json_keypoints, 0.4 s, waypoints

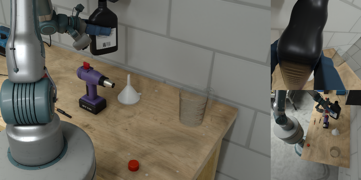R 591 -148 1220, 45 -82 -34, -87 -49 2, 62. Camera -729 -310 1846, 82 3 -57, 4 -100 1
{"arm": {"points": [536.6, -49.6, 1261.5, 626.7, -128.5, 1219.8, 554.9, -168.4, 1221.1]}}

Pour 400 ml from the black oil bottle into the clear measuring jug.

{"arm": {"points": [490.3, -120.1, 1254.9, 555.6, -215.6, 1208.6, 494.2, -239.7, 1220.1]}}
